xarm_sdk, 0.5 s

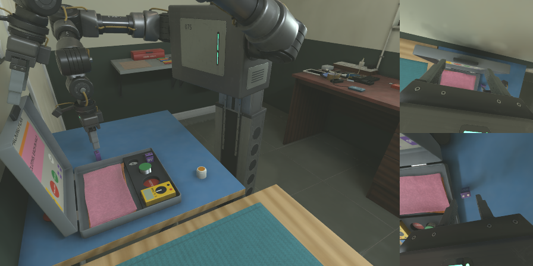R 495 -182 885, 0 0 -100, -16 -99 0, 44. L 666 -35 1156, 41 -12 -91, -29 -96 0, 92. Base. Camera 721 606 1329, -60 -63 -49, -72 69 0
right.set_servo_cartesian([494.6, -182.0, 885.3, 179.9, -0.1, -9.4])
right.set_gripper_position(338)
left.set_servo_cartesian([665.8, -34.9, 1156.3, -179.9, -25.0, -16.6])
left.set_gripper_position(712)
base.move(0.0, 0.0, 0.0)

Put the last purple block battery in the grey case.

right.set_servo_cartesian([495.2, -181.4, 842.0, 179.9, -0.1, -8.9])
left.set_servo_cartesian([666.1, -34.9, 1156.1, -179.9, -25.0, -16.6])
